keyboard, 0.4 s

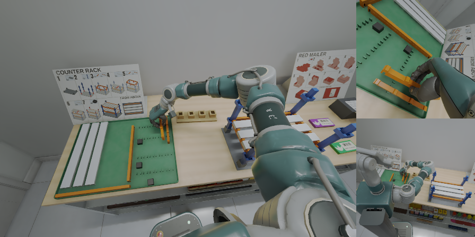R -95 616 437, 15 99 2, -98 15 -13, 7, tips 14 35 124, 25 56 125, 6 57 125, -10 41 58, -21 40 52. Base. Head -19 52. Camera 1536, 0 79 61, 100 0 0

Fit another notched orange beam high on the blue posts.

> d2 r3 x7 ring -1 2 -2 little -1 1 -1
